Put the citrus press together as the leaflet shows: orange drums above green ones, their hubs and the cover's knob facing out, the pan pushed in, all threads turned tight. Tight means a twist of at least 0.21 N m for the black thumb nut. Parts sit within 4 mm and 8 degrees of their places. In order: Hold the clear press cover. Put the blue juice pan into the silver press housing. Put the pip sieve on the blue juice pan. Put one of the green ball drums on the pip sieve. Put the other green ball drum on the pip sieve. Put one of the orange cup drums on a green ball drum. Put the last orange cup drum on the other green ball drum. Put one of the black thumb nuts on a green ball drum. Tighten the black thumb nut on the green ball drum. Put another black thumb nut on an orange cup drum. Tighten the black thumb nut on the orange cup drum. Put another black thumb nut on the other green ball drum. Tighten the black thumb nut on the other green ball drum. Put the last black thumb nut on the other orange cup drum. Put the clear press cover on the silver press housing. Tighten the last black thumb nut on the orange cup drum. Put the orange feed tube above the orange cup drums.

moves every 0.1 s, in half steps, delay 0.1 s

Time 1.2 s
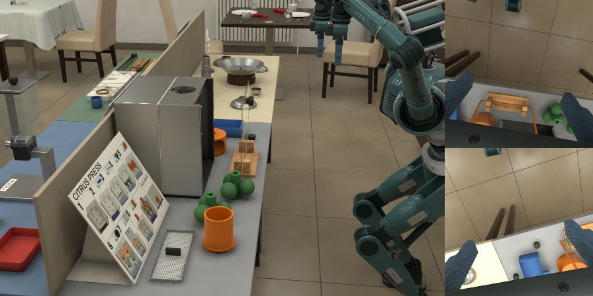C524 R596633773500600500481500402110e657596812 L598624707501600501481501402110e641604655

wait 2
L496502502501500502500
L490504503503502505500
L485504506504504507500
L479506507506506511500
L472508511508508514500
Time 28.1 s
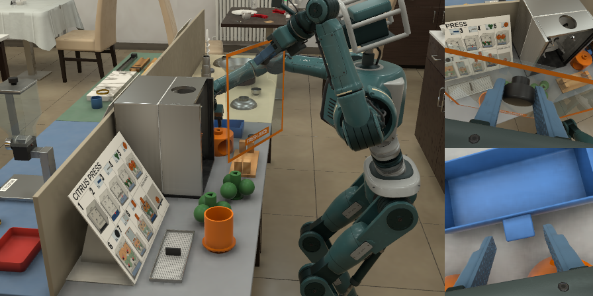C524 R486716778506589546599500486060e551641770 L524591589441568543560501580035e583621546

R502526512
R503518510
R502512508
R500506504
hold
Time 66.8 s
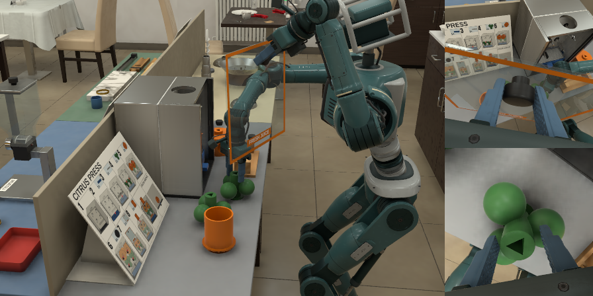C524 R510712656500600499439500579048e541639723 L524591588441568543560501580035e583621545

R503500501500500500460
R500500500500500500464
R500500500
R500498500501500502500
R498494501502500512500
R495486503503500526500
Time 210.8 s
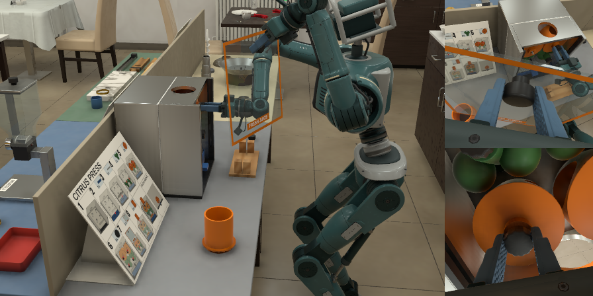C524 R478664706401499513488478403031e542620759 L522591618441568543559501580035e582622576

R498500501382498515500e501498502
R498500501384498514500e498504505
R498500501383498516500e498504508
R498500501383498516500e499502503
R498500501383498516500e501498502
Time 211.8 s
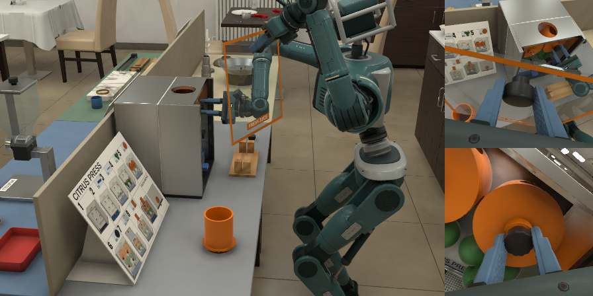C524 R478665706401500512509434574031e542620760 L522591618441568543559501580035e582622576

hold
hold
hold
hold
R500500500471500502500e501496497
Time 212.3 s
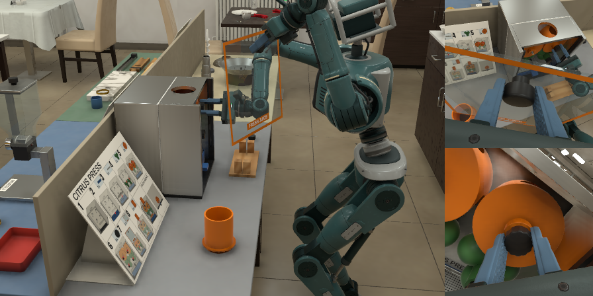C524 R478665706401500512508425566030e542620760 L522591618441568543559501580035e582622576

R500500500447500507500e502494499
R500500500459500504500
hold
hold
hold
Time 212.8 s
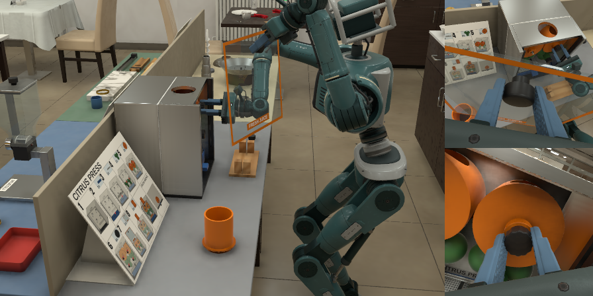C524 R478665706401500512510444582030e542620760 L522591618441568543559501580035e582622576

R500500500480500502500e499500503
R500500500468500504500e502494499
R500500500474500503500
hold
hold
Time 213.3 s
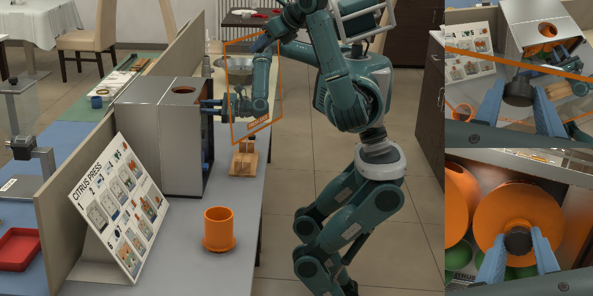C524 R478665706401500512511456589030e542619759 L522591618441568543559501580035e582622576

R500500500497500499521
hold
hold
R501500502
hold
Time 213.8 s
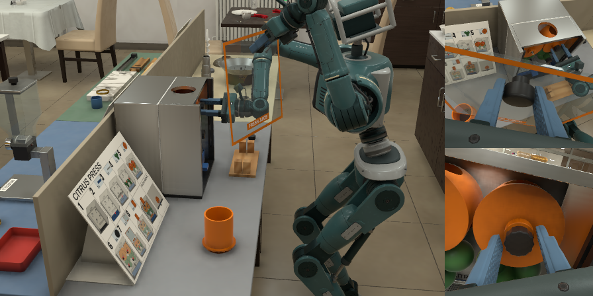C524 R478665706401500512511458590048e542620760 L522591618441568543559501580035e582622576

hold
R504498500
R526498497
R551498493502500499500e506484490
R577498490499500487500e517456481
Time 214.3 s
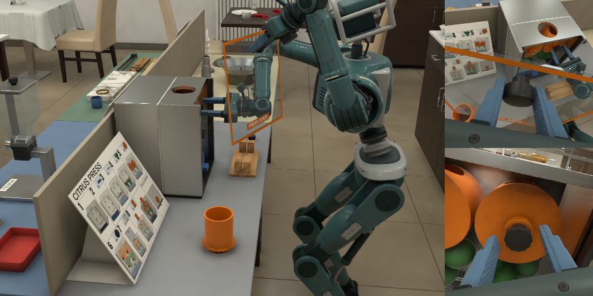C524 R482665706401501512511458590051e542619760 L522591618441568543559501580035e582622576

R596494488499500473500e520448491
R605490488497500461500e517458514
R603488489495500453500e514468529
R593488490496500455500
R579490491497502461500
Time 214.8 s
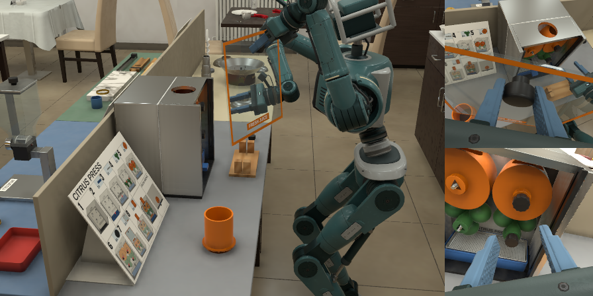C524 R508663703406531511497459591051e546609761 L522591618441568543559501580035e582622576

R562492493497502470500
R545496494497500479500
R523498496498500488500
hold
hold
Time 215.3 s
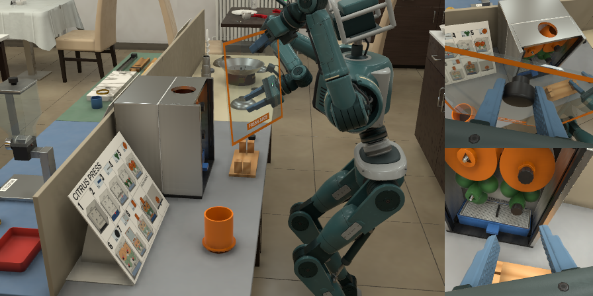C524 R520661701414551511489462592051e547607764 L522591618441568543559501580035e582622576

hold
hold
B504500500
B516500500
R498500501 B531500500
B545500499
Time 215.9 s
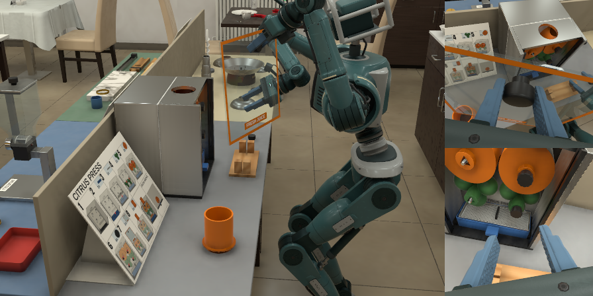C524 R517661702414550511489462592051e545607764 L519591619440568543559501581035e579622576

B553500499
B554500499
B547500500
B536500500
B521500500
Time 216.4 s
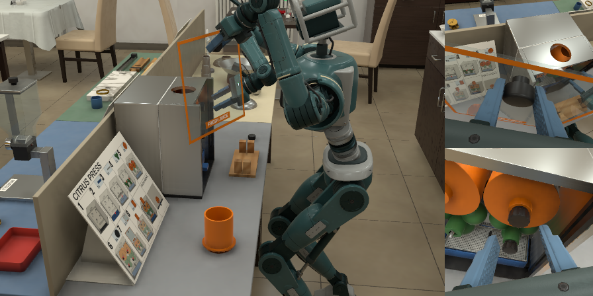C524 R489661706415551511489462592051e519607767 L491591623441568543560501580035e553622580

hold
hold
hold
hold
hold
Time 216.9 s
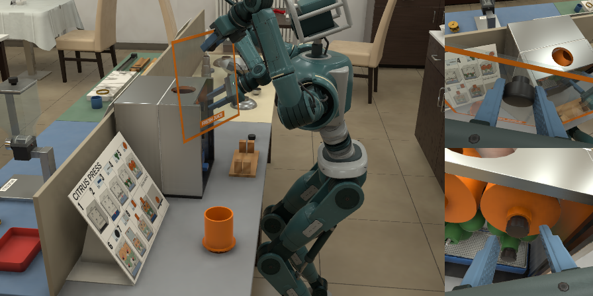C524 R487661706414551511490462592051e514607768 L489591623441568543560501580035e548622580

hold
hold
R517488502e512478498
R535478506501498497500e525458500
R544474517503496489500e524462519
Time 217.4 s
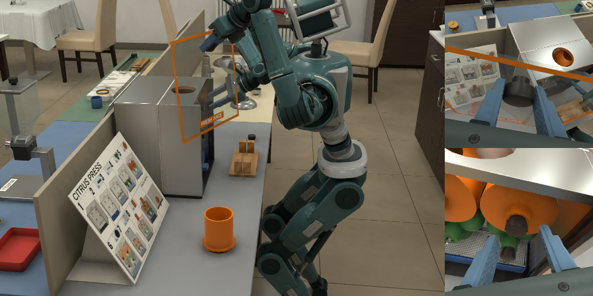C524 R489660706415551511489462592051e515605768 L488591623441568543560501580035e547622580

R542478531506494481500
R537486550508492477500
R528494567511492474500
R512506585509490467500
R499516598509486463500
